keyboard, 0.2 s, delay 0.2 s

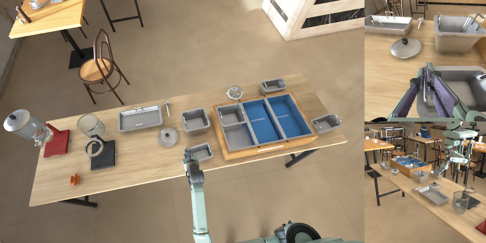R -49 1108 396, -22 61 76, 96 0 28, 5. Base. Camera 1194, -6 87 49, 100 7 0

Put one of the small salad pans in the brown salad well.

> r10 x5
